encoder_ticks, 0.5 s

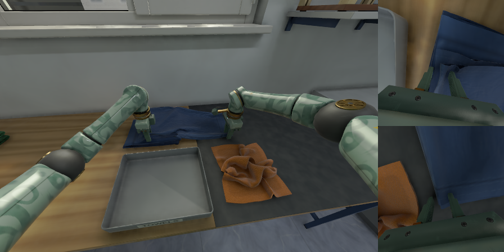R joints 99 22 -111 57 -103 83 -87, 630 -198 24, 3 1 -100, 99 12 3, 35. L joints 68 20 -45 72 102 -136 3, 592 192 49, 1 -1 -100, 99 14 1, 38. Torso joints 289. Base. Head 0 42. Camera 170 0 491, 74 0 -67, 0 -100 0
3171,2295,790,2700,873,2997,1061,35,2820,2280,1531,2872,3204,500,2080,38,289,0,0,2048,2048,2526

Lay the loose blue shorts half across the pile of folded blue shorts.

3177,2311,788,2739,865,2992,1086,46,2812,2294,1523,2904,3224,492,2106,50,289,0,0,2048,2047,2526
